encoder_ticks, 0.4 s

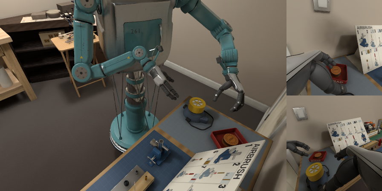R joints 25 20 -68 124 -18 -74 115, 383 51 157, 28 71 -65, 93 -37 0, 96, tips 15 -12 123, 21 105 124, 5 106 126. L joints 36 52 -48 102 38 -37 80, 546 209 145, 21 -64 -74, -95 -30 -1, 66, tips 16 -6 125, 21 -87 126, 4 -87 125. Torso joints 385. Base. Camera 900 -332 656, -69 30 -66, 38 92 2
2331,2275,1270,3463,1841,1207,3361,96,15,-12,123,21,105,124,5,106,126,2458,2637,1503,3212,2478,1625,2959,66,16,-6,125,21,-87,126,4,-87,125,385,0,0,2048

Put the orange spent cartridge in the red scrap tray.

2331,2274,1270,3463,1840,1206,3361,96,15,-12,123,21,105,124,5,106,126,2444,2656,1510,3242,2479,1620,2971,66,16,-6,125,21,-87,126,4,-87,125,385,0,0,2048
